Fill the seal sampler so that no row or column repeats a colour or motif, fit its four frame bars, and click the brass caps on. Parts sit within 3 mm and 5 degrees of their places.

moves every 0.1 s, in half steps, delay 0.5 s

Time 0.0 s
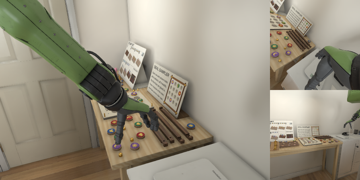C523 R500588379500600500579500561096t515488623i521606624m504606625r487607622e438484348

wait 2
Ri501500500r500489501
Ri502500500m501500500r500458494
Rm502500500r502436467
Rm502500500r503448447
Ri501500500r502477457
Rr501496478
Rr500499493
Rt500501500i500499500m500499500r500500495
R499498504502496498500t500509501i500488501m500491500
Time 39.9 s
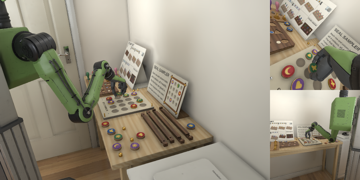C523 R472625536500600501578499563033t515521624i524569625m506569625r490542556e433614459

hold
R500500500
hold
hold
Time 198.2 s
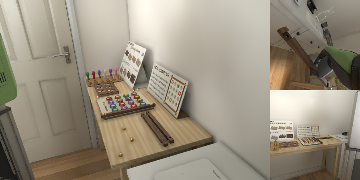C523 R443620297485587453595500470004t515533624i516561626m507544567r490538559e363609338

B499502512
B500502520
B500502527
B500502534
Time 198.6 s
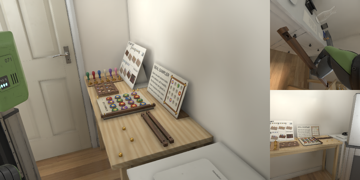C523 R453620296485587452596501472004t515533624i516561626m507544567r490538559e372609335

R500498502 B500502540
B500502547
R502500502 B500502553
B500502558
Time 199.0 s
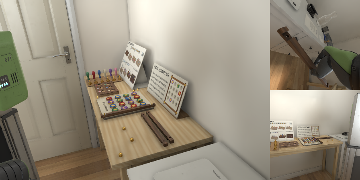C523 R460620301488587452597500477004t515533624i516561626m507544567r490538559e377609336

B500502562
B500502566
R500500502500498500500 B500502571
B500502575
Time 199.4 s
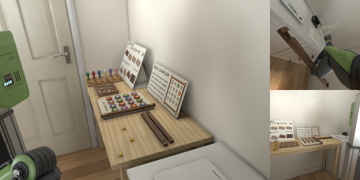C523 R476620315495587451600500491004t515533624i516561626m507544567r490538559e389609338

R500500502 B500502577
B499502579
B499502582
B499502583
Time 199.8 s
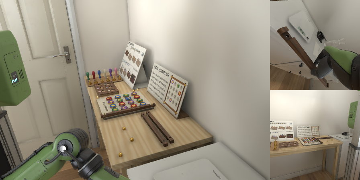C523 R495619339506587451599500512004t515533624i516561626m507544567r490538559e405609345

B499502584
B499502584
B499502583
B499502581
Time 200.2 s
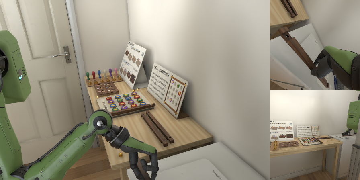C523 R511620373517587453593500536004t515533624i516561626m507544567r490538559e422609356

B499502580
B499502578
B499502576
B499502572
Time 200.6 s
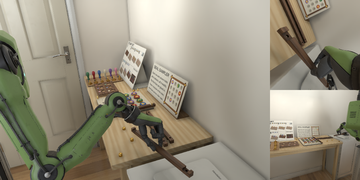C523 R518620411529587459581500558004t515533624i516561626m507544567r490538559e437609372

B499502568
B499502564
B500502559
B500502554
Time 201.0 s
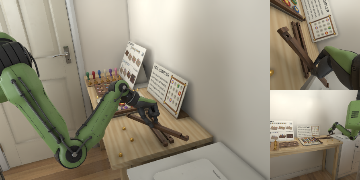C523 R516620447538587467565500576004t515533624i516561626m507544567r490538559e446609390

B499502547
B499503543
R500498498502500500500 B500503538
B500503530
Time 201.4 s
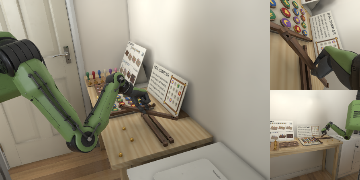C523 R508620476543587475549500587004t515533624i516561626m507544567r490538559e451609407

R500500500 B499503522
B500503516
R501500496 B500503511
hold
